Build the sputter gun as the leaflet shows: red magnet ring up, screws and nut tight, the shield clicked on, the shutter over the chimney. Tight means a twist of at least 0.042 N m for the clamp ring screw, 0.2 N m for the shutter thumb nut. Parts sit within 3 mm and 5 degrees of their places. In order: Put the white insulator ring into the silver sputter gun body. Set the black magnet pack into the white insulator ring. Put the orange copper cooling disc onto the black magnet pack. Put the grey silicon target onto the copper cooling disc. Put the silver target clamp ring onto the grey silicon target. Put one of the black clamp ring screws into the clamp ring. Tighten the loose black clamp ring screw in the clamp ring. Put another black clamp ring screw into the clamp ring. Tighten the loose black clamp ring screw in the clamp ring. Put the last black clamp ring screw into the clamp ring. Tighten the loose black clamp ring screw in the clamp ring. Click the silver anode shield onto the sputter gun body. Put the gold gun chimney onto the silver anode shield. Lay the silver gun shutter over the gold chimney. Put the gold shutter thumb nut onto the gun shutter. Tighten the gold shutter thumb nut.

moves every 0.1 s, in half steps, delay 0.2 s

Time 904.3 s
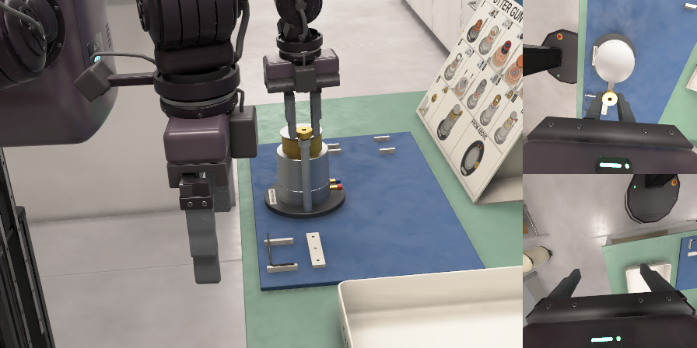C527 R482598403500600500503500600110e407515412 L506634542500600500600500502025e483538608

L498500502500616500500e495478487
L498500502500614500500
L498500502500614500500e493478487
L498500502498616500500
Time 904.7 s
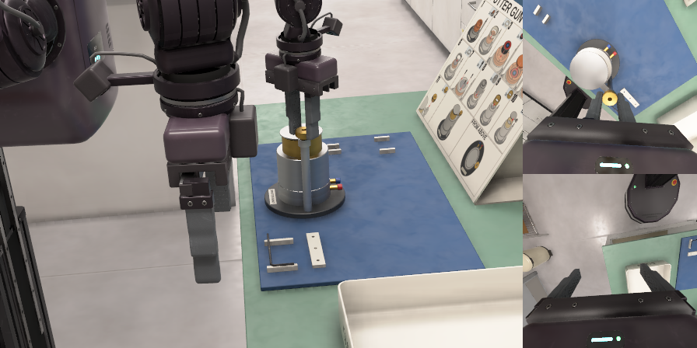C527 R482598403500600500503500600110e407514412 L506634542500600500572500430025e482533606

L498500502498616500500e493476485
L498500502500614498500
L498500502500614498500e496490493
L498500502500616500500
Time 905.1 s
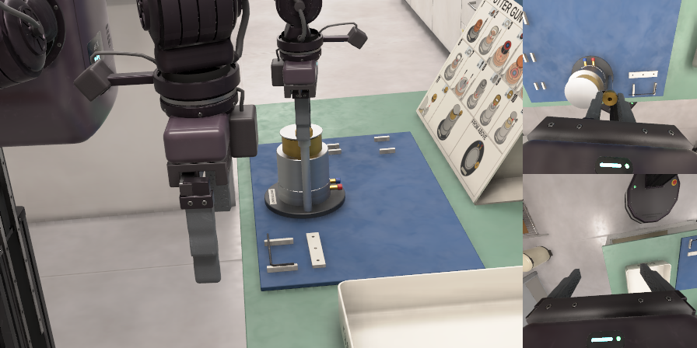C527 R482598403500600500503500600110e407514412 L506634542499600500480500402025e480528603

L498500502500616500500e501498496
L498500502498614500500e504504501
L498500502498614500500e502504500
L498500502500616500500e502504500
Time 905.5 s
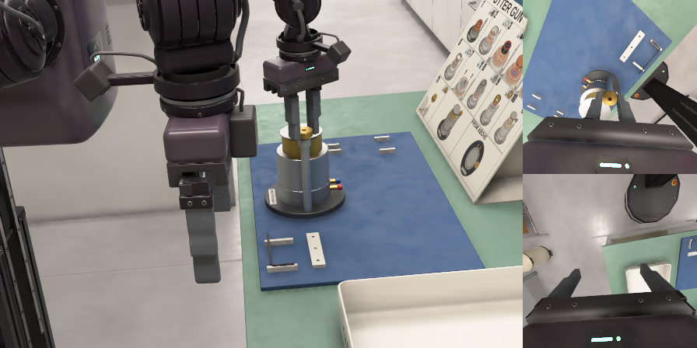C527 R482598402500600500503500600110e407514412 L506634542500600500411500454025e479526601

L498500502500616500500
L498500502500616500500e502500502
L496500501500616500500
L497500503498614500500
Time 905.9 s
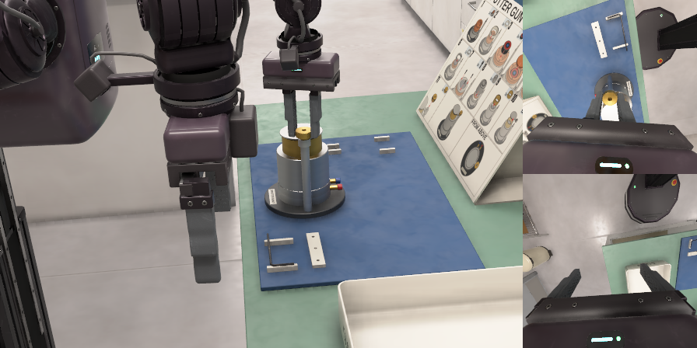C527 R482598403500600500503500600110e407515412 L506634542500600500408500540025e479525601

L496500501498614500500
L497500503500588498500
L497500503500542498500
hold
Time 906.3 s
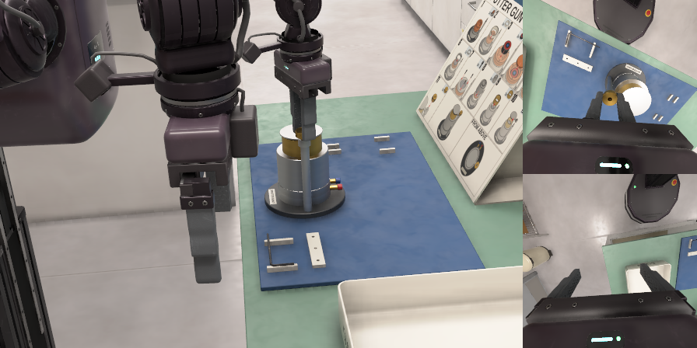C527 R482598403500600500503500600110e407514412 L506634542500600500470500595025e478523600

hold
L497500503500500500510
L497500503500500500508
hold
hold
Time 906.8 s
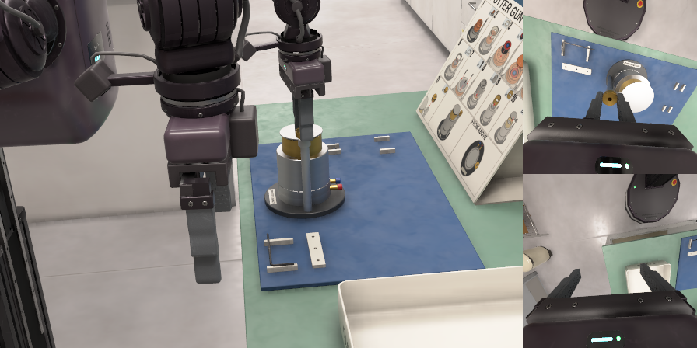C527 R482598403500600500503500600110e407514412 L506634542500600500480500598025e477522599

L500498500500492500500
L500498500500454500500
L498498502500414500500
L499498504500396500500e509520514
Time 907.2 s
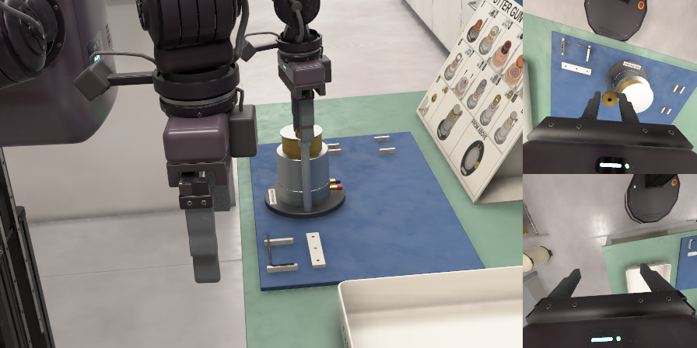C527 R482598403500600500503500600110e407514412 L506635542500600500473500596033e478522599

L498498502500394500500
L497498503500394500500
L498500500500394500500
L498500500500392500500e508518510
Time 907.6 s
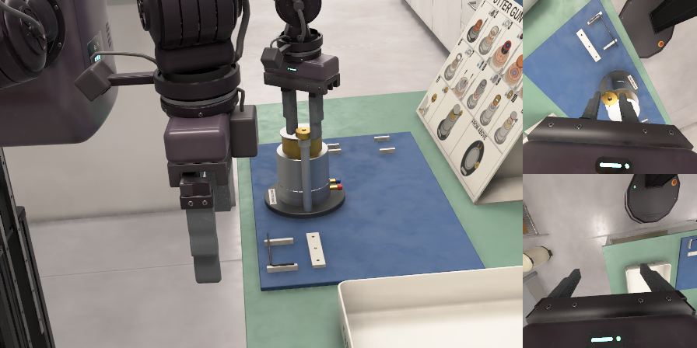C527 R482598403500600500503500600110e407514412 L506634542500600500413500549033e479527602

L498498502500392500500
L498498502500394500500
L498500502500394500500
L497500503500394500500e508520506
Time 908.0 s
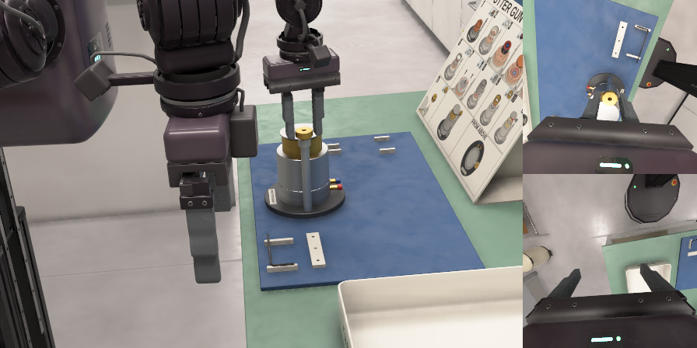C527 R482598403500600500503500600110e407514412 L506634542500600500405499468033e481531605

L497500503500394500500
L498500502500394500500
L498498500500394500500e507518503
L496498501500394500500
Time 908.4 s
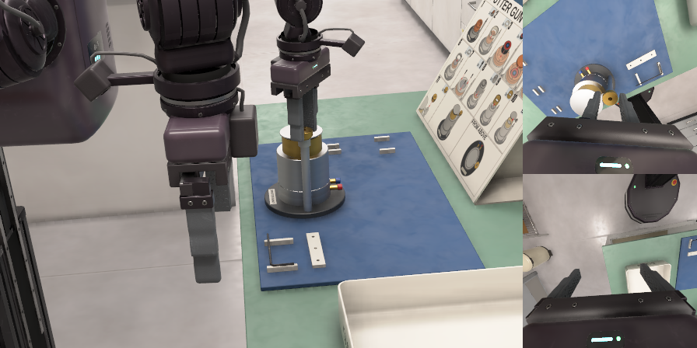C527 R482598403500600500503500600110e407514412 L506634542500600499459499409033e483536607

L498500502500394500500
L498500502500394500500e503504495
L498498502500392500500e498488492
L496498501500394500500
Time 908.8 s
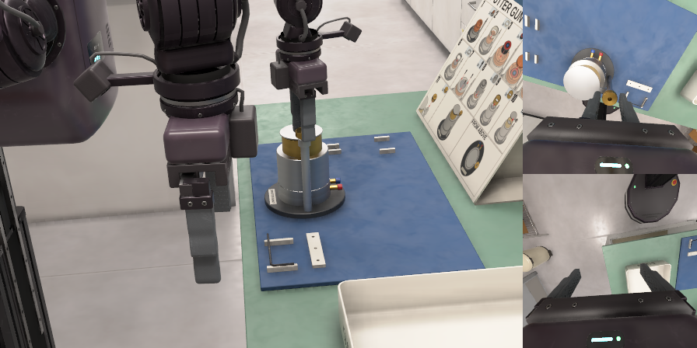C527 R482598403500600500503500600110e407514412 L506635542500600499539499408033e484541609

L496500501500394502500e503504497
L499500504500394502500e501496494
L499498504500394500500
L498498502500394500500e502502498
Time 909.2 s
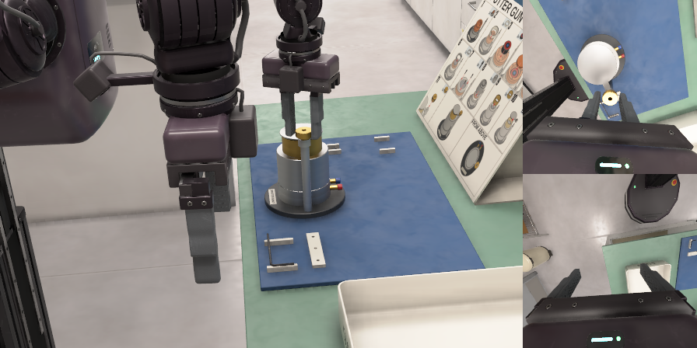C527 R482598403500600500503500600110e407514412 L506634542500600499590500457033e484540609

L498500502500392500500e501494494
L498500500500392500500
L496500501500402500500e503506497
L498500502500440500500
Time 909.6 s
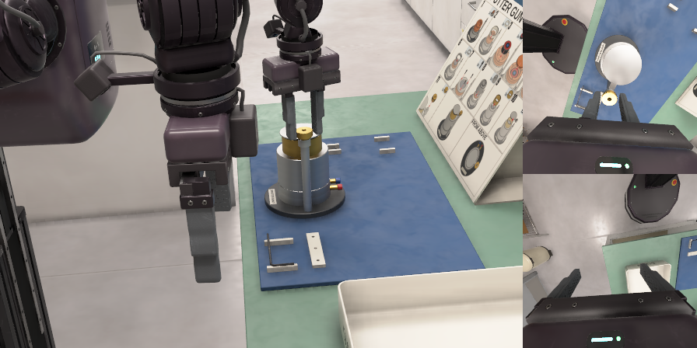C527 R482598403500600500503500600110e407514412 L506634542500600500588500547033e484540609

L498500502500480500500
hold
hold
L497498503500500500466
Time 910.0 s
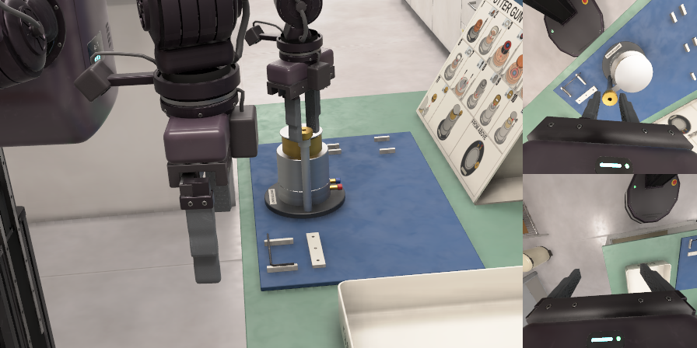C527 R482598403500600500503500600110e407514412 L506635542500600500565500576033e484541609

hold
hold
hold
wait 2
L498500502498508500500
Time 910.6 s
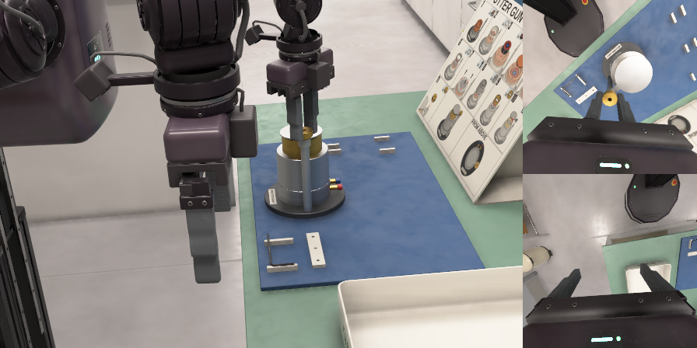C527 R482598403500600500503500600110e407514412 L506635542500600500565500576025e484541609

L498500502500546500500e499488494
L498500502500586500500
L498500502500604500500e496480491
L498500502500608500500
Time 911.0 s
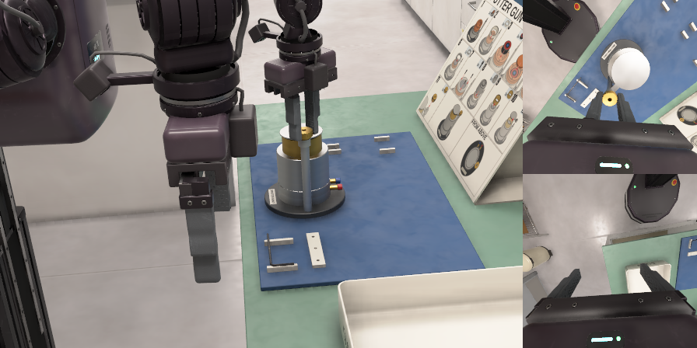C527 R482598403500600500503500600110e407514412 L506635542500600500576500565025e484539608

L498500502500606500500
L498500502500606500500e495480489
L498500500500606500500
L498498500500608500500e495478485
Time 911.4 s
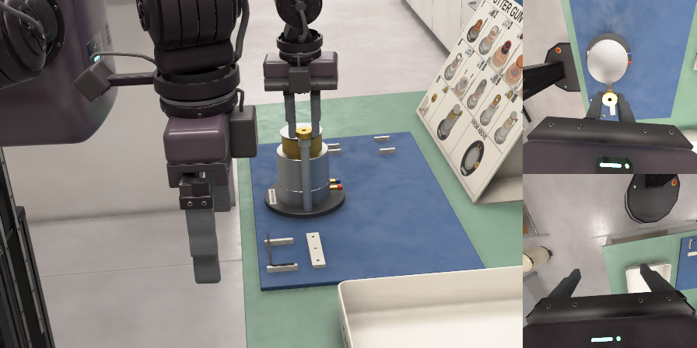C527 R482598403500600500503500600110e407514412 L506635542500600500598500479025e483536607

L497498503498608500500
L497500503498606500500e492478490
L497498503500606498500
L497498503500606498500
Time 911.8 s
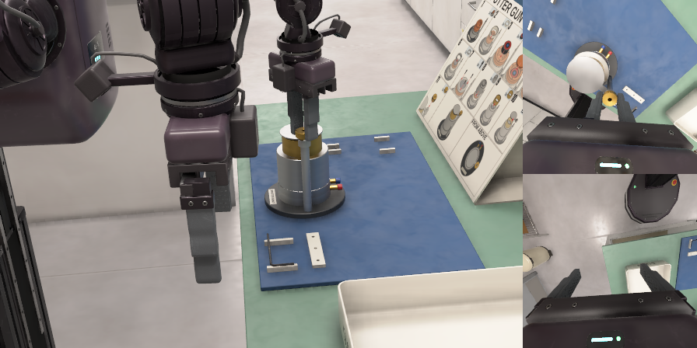C527 R482598403500600500503500600110e407514412 L506635542499600500550500414025e481531604

L497498503500606500500
L497498503500606500500e501496494
L497498503500608500500
L497498503500608500500e502504500
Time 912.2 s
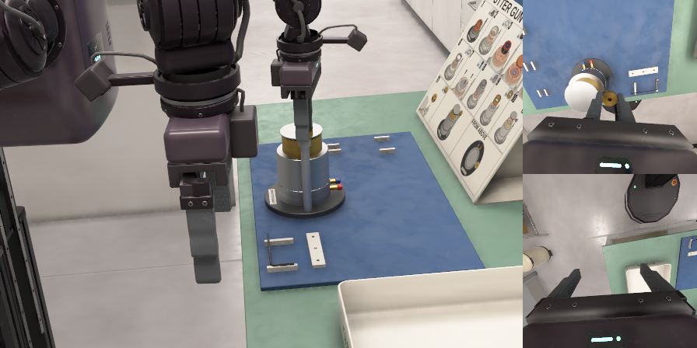C527 R482598403500600500503500600110e407514412 L506635542500600500471500404025e479526602

L497498503500606500500
L497498503500606500500e504504501
L497498503498608500500
L498498502498608500500e502500498
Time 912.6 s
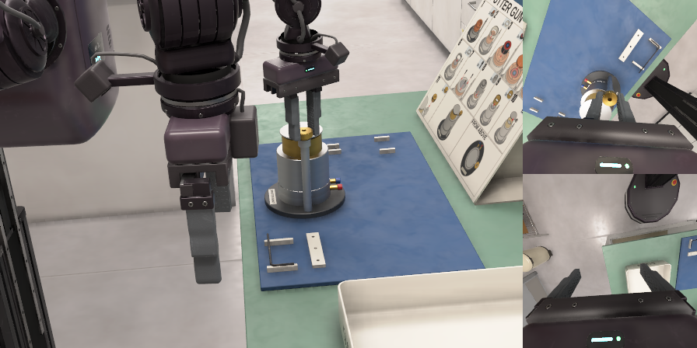C527 R482598403500600500503500600110e407515412 L506635542500600500410500456025e479526601

L498498502500610500500e501502496
L498500500500610500500
L498500500500608500500e503502497
L497498503500608500500
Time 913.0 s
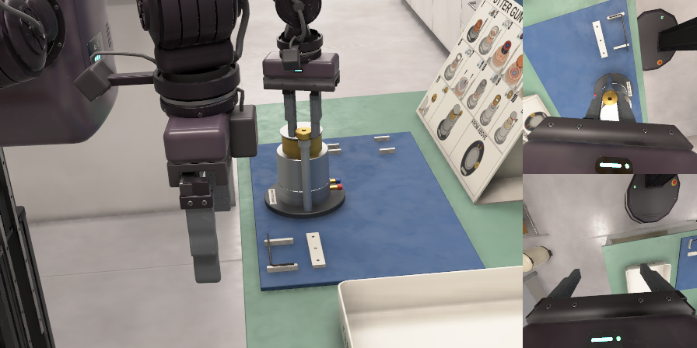C527 R482598403500600500503500600110e407515412 L506635542500600500407500537026e479526602

L498498502500608500500
L498500502500602500500
L497500503500562500500
L497498503500520500500
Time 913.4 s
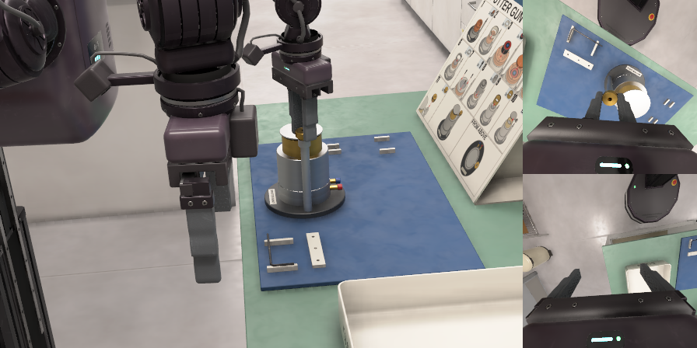C527 R482598403500600500503500600110e407514412 L506635542500600500463500593026e479524600

hold
hold
L498498502500502500510
L498498502500502500508
hold
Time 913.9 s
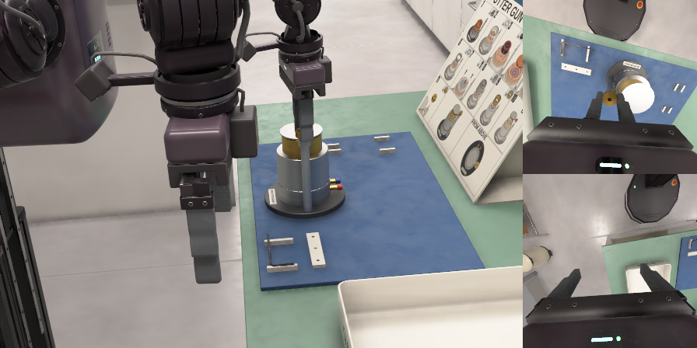C527 R482598403500600500503500600110e407514412 L506635542500600500480500598025e478523599

hold
hold
L497488503500492500500
L497476503500482500500
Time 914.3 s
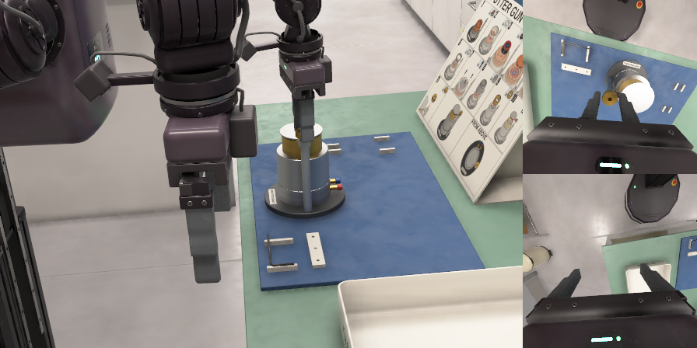C527 R482598403500600500503500600110e407514412 L506635542500600500480500598033e478523599

L492466510498478498500
L484460522500476500500
L472454541500474500500
L462450558500470500500
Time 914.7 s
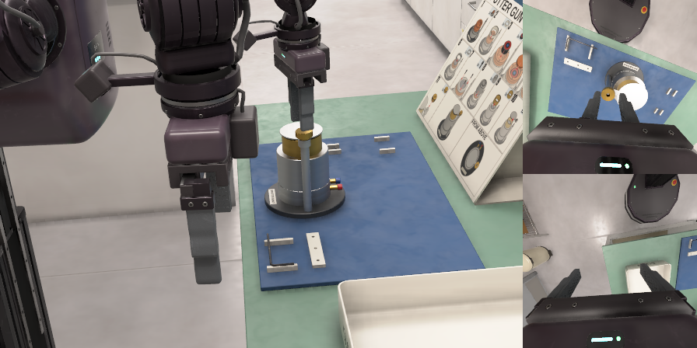C527 R482598402500600500503500600110e407514412 L505629543500600500467500595033e476521602

L459452563500460500500
L460458558500454500500
L471470543500462502500e468514550
L483482526500476502500e487518532
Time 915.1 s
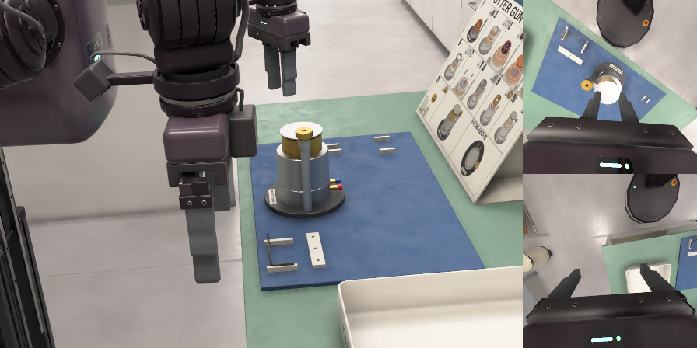C527 R482598403500600500503500600110e407514412 L497618555500600499443501582033e465519615

L492492512
L497498505
L498500500500500500500
hold
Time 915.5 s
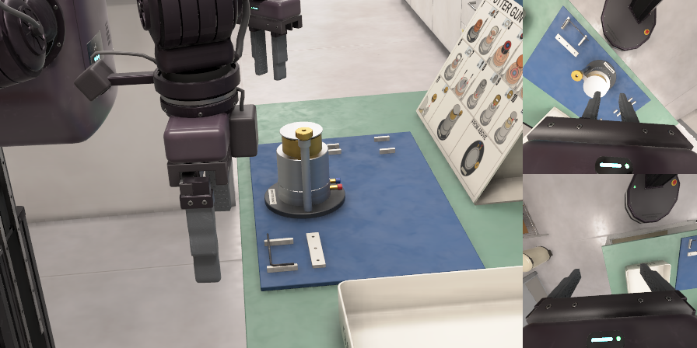C527 R482598403500600500503500600110e407515412 L494615560500600499431500573033e460521623

L497498503
hold
hold
hold
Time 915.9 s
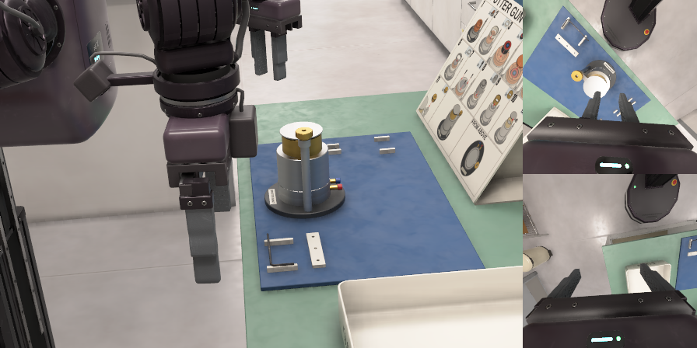C527 R482598403500600500503500600110e407515412 L494615560500600499431500572033e459521623

hold
hold
hold
hold
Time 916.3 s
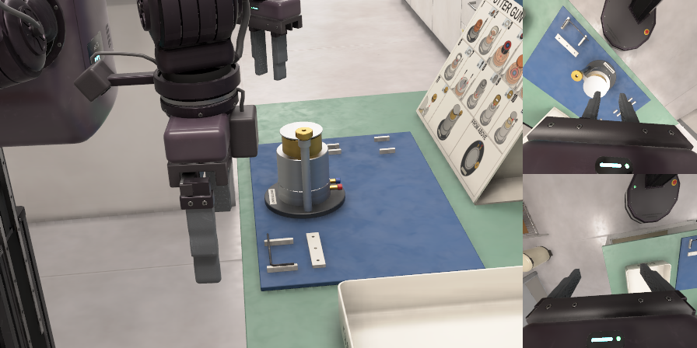C527 R482598403500600500503500600110e407515412 L494615560500600499431500572033e459521623

hold
hold
hold
hold
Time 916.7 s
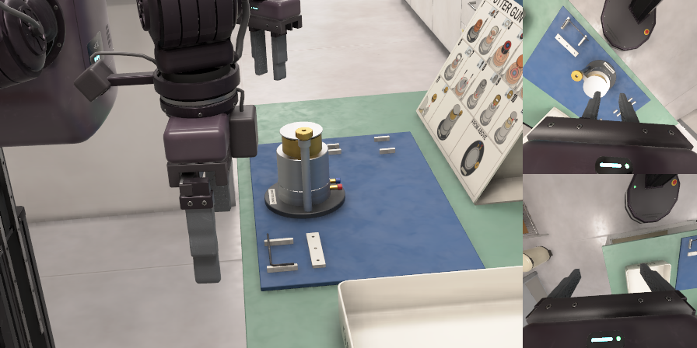C527 R482598403500600500503500600110e407515412 L494615560500600499431500573033e459521623

done
